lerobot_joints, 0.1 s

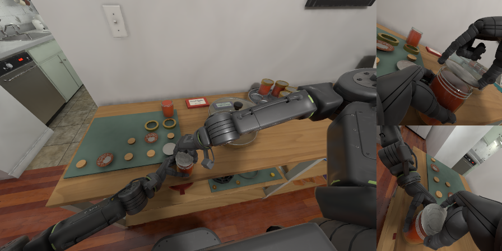R joints 110 47 -114 139 63 -45 49, 370 -52 873, 0 0 -100, 58 82 0, 42, tips 12 4 105, 13 80 106, 5 37 56, -8 35 50, -18 34 45. L joints 24 44 -69 129 -12 -28 131, 372 -47 808, -1 -96 -29, -100 2 0, 64, tips 13 0 106, 18 -76 105, 3 -78 106, -11 -76 102, -23 -75 91. Torso joints 604. Base. Head -11 45. Camera 133 -16 1277, 69 -13 -71, -19 -98 0
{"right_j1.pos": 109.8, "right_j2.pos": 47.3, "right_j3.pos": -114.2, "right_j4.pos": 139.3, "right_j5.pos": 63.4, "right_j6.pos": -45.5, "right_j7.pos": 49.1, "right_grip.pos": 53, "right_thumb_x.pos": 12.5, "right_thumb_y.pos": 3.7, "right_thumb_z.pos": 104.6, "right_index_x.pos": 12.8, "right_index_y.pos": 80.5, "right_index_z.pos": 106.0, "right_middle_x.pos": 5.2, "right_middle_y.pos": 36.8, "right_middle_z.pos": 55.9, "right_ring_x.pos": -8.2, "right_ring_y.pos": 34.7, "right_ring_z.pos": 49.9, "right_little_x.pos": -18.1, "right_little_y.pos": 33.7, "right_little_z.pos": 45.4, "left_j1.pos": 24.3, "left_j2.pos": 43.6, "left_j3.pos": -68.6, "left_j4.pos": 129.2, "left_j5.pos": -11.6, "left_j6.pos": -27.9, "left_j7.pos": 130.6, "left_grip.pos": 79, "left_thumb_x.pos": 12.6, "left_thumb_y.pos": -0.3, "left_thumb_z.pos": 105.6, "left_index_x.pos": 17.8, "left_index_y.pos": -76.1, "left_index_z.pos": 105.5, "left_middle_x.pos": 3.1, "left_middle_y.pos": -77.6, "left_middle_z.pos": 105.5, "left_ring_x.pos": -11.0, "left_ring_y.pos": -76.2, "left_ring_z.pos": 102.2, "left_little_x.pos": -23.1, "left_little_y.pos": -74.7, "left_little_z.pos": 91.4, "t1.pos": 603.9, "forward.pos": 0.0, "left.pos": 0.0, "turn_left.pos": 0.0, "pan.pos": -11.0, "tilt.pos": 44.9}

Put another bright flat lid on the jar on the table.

{"right_j1.pos": 108.1, "right_j2.pos": 47.1, "right_j3.pos": -114.6, "right_j4.pos": 139.2, "right_j5.pos": 60.9, "right_j6.pos": -45.3, "right_j7.pos": 49.9, "right_grip.pos": 34, "right_thumb_x.pos": 12.6, "right_thumb_y.pos": 8.1, "right_thumb_z.pos": 104.8, "right_index_x.pos": 12.9, "right_index_y.pos": 76.4, "right_index_z.pos": 106.9, "right_middle_x.pos": 5.2, "right_middle_y.pos": 36.8, "right_middle_z.pos": 55.8, "right_ring_x.pos": -8.2, "right_ring_y.pos": 34.8, "right_ring_z.pos": 49.7, "right_little_x.pos": -17.9, "right_little_y.pos": 33.7, "right_little_z.pos": 45.3, "left_j1.pos": 24.3, "left_j2.pos": 43.6, "left_j3.pos": -68.6, "left_j4.pos": 129.3, "left_j5.pos": -11.5, "left_j6.pos": -27.9, "left_j7.pos": 130.6, "left_grip.pos": 61, "left_thumb_x.pos": 14.5, "left_thumb_y.pos": -31.8, "left_thumb_z.pos": 103.6, "left_index_x.pos": 17.9, "left_index_y.pos": -56.4, "left_index_z.pos": 104.4, "left_middle_x.pos": 3.5, "left_middle_y.pos": -67.8, "left_middle_z.pos": 104.2, "left_ring_x.pos": -10.3, "left_ring_y.pos": -69.2, "left_ring_z.pos": 102.8, "left_little_x.pos": -23.2, "left_little_y.pos": -75.5, "left_little_z.pos": 91.5, "t1.pos": 604.0, "forward.pos": 0.0, "left.pos": 0.0, "turn_left.pos": 0.0, "pan.pos": -11.0, "tilt.pos": 44.9}
